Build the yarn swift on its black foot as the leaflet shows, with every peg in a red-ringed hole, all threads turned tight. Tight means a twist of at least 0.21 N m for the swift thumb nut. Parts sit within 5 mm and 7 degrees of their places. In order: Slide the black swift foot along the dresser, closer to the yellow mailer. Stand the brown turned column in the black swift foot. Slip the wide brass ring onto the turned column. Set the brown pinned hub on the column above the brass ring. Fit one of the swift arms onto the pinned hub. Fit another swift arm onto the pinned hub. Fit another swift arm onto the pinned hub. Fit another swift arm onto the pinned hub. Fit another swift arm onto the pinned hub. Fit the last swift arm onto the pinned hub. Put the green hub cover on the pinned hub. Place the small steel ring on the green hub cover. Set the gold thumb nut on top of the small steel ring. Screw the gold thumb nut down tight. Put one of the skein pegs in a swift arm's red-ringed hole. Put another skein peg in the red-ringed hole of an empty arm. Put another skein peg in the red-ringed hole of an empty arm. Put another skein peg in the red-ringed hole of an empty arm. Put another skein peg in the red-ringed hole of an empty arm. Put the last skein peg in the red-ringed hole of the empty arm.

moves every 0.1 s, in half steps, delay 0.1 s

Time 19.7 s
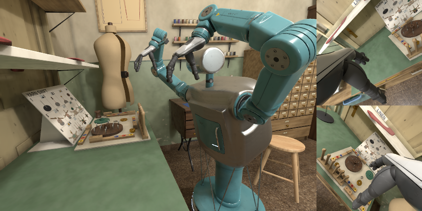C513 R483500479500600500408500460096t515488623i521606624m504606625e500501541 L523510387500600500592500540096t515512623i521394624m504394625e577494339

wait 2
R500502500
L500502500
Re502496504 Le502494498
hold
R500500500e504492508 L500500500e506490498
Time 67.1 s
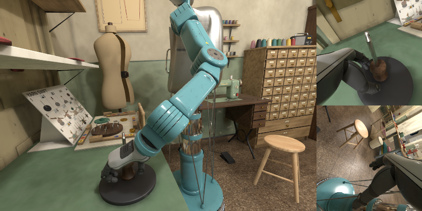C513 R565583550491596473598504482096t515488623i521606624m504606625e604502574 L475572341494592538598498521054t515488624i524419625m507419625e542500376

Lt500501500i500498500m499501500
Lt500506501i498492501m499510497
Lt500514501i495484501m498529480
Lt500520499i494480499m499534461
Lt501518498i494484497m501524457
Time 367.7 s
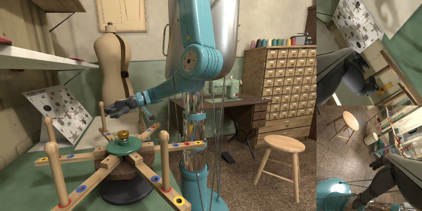C513 R560564508491596473598504481096t515488623i521606624m504606625e587476554 L448543387447521418584501446013t517473607i517434608m506456574e531498361

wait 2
Lt500500501i500499502m500500501
Lt501506509i499491511m499499512
Lt502520517i500476517m498487534
Lt501529516i503467513m499456547
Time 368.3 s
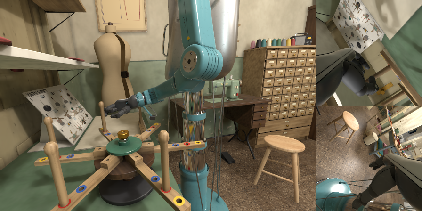C513 R560563508491596473598504481096t515488623i521606624m504606625e587476554 L448543388447521418584500446019t518476612i517427616m506457581e532498361

Lt499530508i506473505m501443537
Lt497521500i506488500m502452516
Lt497511498i504495499m502475502
Lm501490499
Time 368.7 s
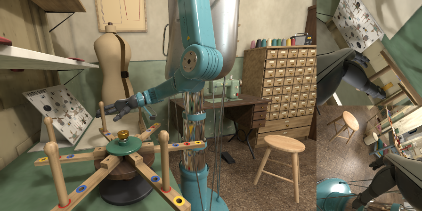C513 R560563508491596473598504481096t515488623i521606624m504606625e587476554 L448543388447521418584500446093t517508624i522396625m506403626e532498361

Lm500496500
hold
L500500504502500500500t500495501i500509501m500507500
L500502510504500498500t500490501i500514501m500512500
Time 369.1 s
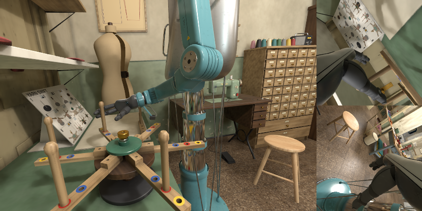C513 R560563508491596473598504481096t515488623i521606624m504606625e587476554 L448543388447521418584501446096t515512623i524394624m507394625e532498361

L503506522508500494500t500488501i500514501m500512500
L505512534514500492500t500487500i500511500m500512500
L508516548520498489500t500488500i500511500m500512500
L508518562526498485500t500488500i500511500m500512500
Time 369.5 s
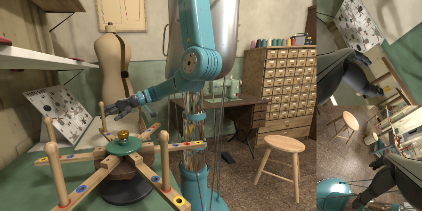C513 R560563508491596473598504481096t515488623i521606624m504606625e587476554 L449545393449530419584501446071t515497624i523412626m506409625e532499364

L510516574533500479500t500487500i500511500m500512500
L511510584539500477500t500489500i500512500m500512500e499510534
L511498584539500477500t500490500i500505500m500512500
L510484576537500477500t500492500i500506500m500505500
